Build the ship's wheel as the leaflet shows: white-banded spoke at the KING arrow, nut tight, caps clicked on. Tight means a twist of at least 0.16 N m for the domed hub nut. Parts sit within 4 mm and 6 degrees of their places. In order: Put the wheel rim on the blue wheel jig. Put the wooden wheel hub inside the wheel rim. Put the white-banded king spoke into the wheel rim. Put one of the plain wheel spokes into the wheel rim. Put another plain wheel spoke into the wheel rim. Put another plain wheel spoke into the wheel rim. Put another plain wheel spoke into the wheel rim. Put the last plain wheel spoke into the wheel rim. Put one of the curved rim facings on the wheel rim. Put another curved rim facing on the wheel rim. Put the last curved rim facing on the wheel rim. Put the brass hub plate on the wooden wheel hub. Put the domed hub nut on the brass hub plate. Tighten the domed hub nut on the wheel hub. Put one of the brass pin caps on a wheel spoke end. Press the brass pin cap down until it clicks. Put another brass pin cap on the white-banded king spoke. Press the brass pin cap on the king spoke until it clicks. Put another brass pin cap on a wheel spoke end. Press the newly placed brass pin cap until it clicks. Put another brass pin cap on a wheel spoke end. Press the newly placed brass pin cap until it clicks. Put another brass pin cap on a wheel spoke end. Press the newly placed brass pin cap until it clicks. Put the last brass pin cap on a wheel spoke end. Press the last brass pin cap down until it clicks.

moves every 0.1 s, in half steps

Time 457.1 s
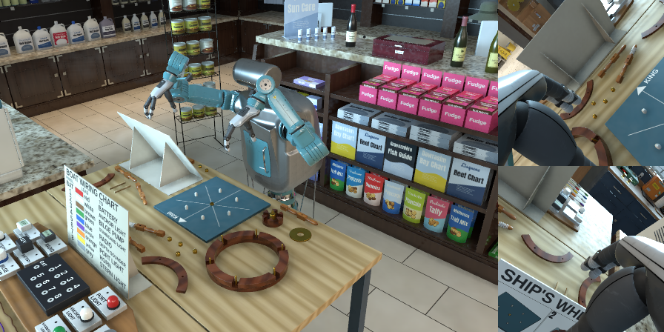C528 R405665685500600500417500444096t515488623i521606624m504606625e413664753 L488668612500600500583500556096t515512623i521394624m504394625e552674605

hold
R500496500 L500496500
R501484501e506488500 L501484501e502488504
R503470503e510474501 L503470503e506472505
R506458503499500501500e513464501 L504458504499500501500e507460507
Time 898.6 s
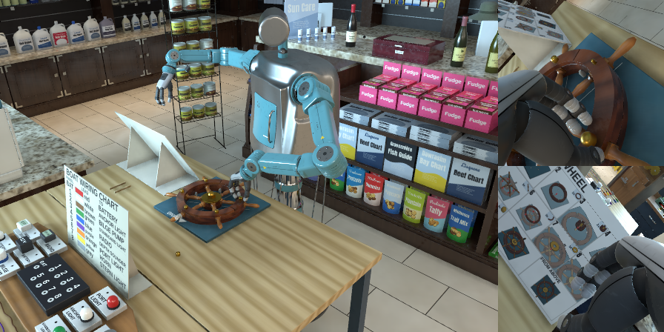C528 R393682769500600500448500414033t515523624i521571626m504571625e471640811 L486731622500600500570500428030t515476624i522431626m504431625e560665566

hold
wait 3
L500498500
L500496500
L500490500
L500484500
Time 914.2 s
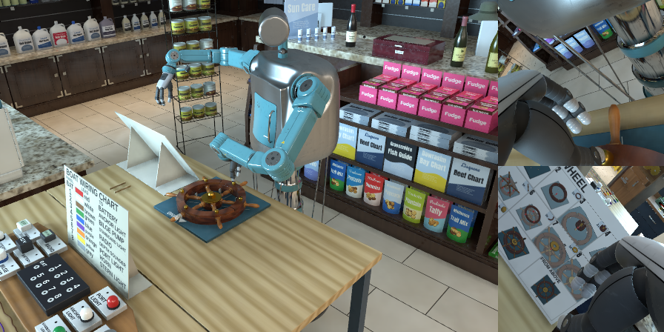C528 R393682769500600500448500414033t515523624i521571626m504571625e471640811 L479727657500600500474500404031t515476625i521430626m504431626e520678585

L500514500
L500516500
L502516500i500501499
L502518498
L502520498t499498500
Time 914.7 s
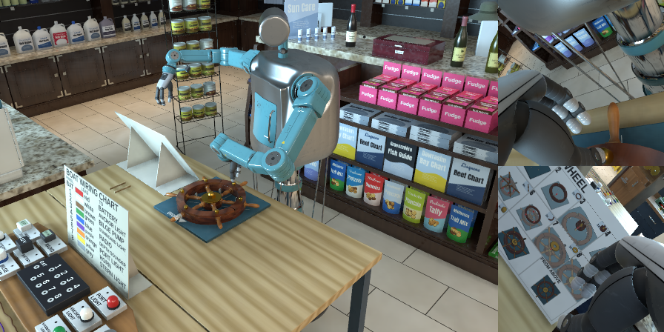C528 R394682769500600500448500414033t515523624i521571626m504571625e471640811 L479728657500600499474499404031t516477625i521431625m504431626e520678586

L502522498t499498499
hold
L502514498t499498500
L502498500
L502486500t499498501
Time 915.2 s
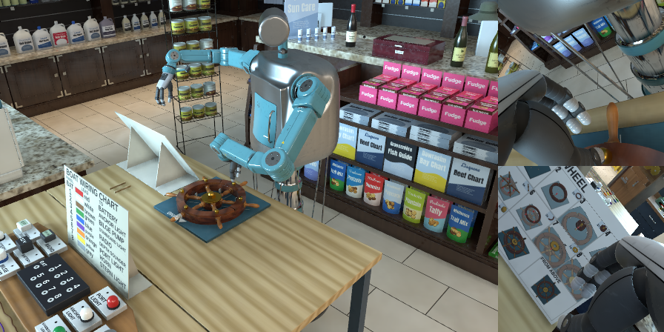C528 R393683769500600500448500414033t515523624i521571626m504571625e471640811 L479728657500600499474499404030t515476624i521431625m504431626e520678585

L500478500
L500480500t501500500
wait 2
Lt500501500
hold
L500498500t500503500i500497500m500497499
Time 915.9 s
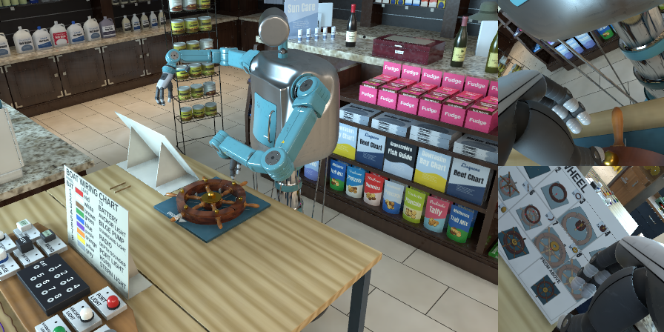C528 R393682769500600500448500414033t515523624i521571626m504571625e471640811 L479725657500600500474500404029t515475624i521431625m504431626e520677585

L500484500t500509500i500491500m500492499
L504466496t500514500i500486500m500487500
L519452481t500512500i500488500m500488500
L535448465e528468457
L550456448m500497500
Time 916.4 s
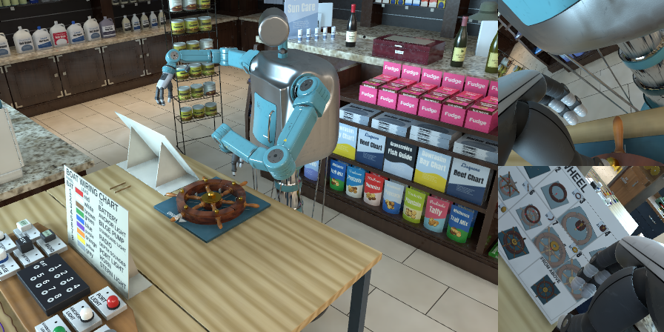C528 R393682769500600500448500414033t515523624i521571626m504571625e471640811 L483716653500600500474500404058t515490624i521416625m504416625e522673580

L560470440
L558482444
L546486452
L533492467
L521496479500500500500
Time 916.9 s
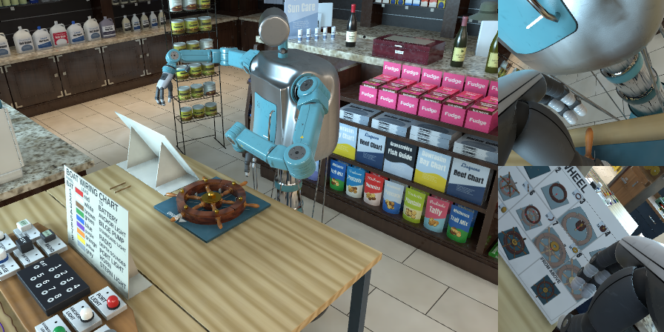C528 R393682769500600500448500414033t515523624i521571626m504571625e471640811 L496710640500600500474500404060t515491624i521416625m504416625e537666569

L512498490
hold
hold
hold
hold
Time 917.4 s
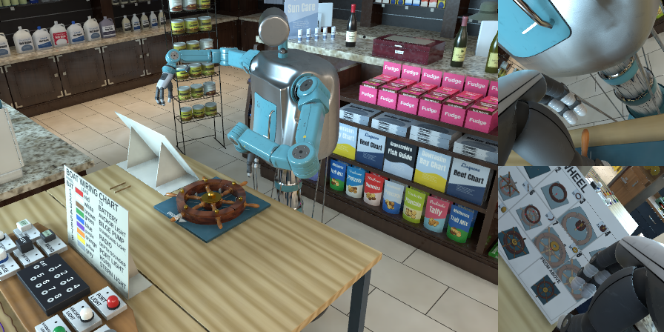C528 R393682769500600500448500415033t515523624i521571626m504571625e471640811 L497710639500600500474500403060t515491624i521416625m504416625e540665568

hold
hold
hold
hold
hold
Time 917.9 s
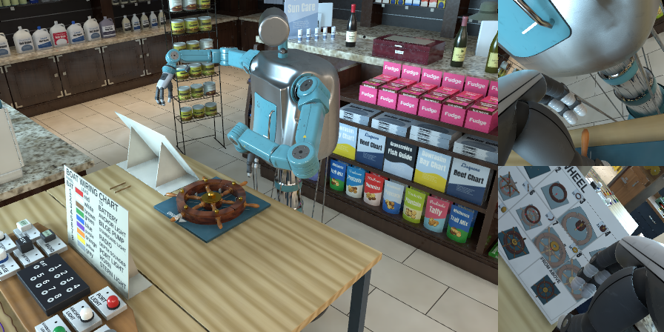C528 R393682769500600500448500414033t515523624i521571626m504571625e471640811 L497710639500600500474500404060t515491624i521416625m504416625e539665568

done
